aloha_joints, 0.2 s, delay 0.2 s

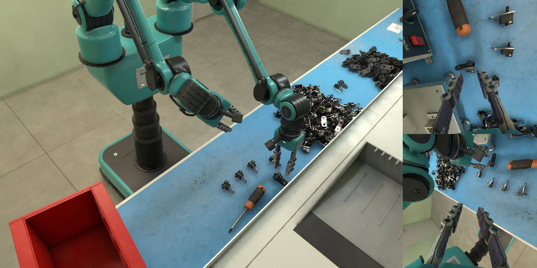R joints 7 44 137 42 94 -5, 600 -75 239, 0 67 -75, 0 -75 -67, 38. L joints -11 76 125 -1 83 -79, 761 44 59, 11 0 -99, -99 0 -11, 36. Torso joints 272. Camera 1002 -642 888, -47 51 -72, 70 71 5
[-0.188, 1.326, 2.186, -0.021, 1.453, -1.385, 0.31, 0.117, 0.771, 2.396, 0.726, 1.645, -0.091, 0.33, 0.272]

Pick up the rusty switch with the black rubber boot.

[-0.187, 1.414, 2.198, -0.021, 1.451, -1.386, 0.31, 0.117, 0.771, 2.397, 0.727, 1.645, -0.092, 0.33, 0.272]
